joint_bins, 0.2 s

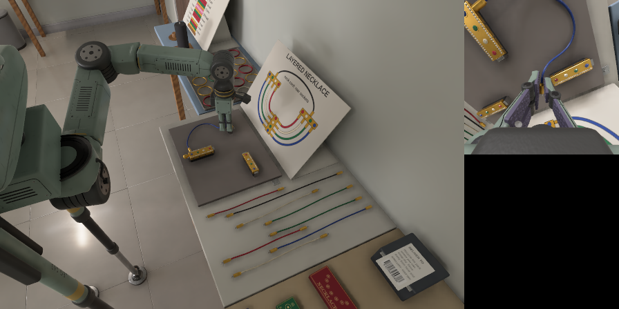R joints -78 108 91 104 73 85 2, 672 210 875, 1 1 -100, 45 89 1, 7. Torso joints 609. Base. Camera 441 -496 1593, 21 61 -77, 94 -35 -2

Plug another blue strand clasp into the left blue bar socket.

103 131 128 137 126 125 103 0 128 128 128 128
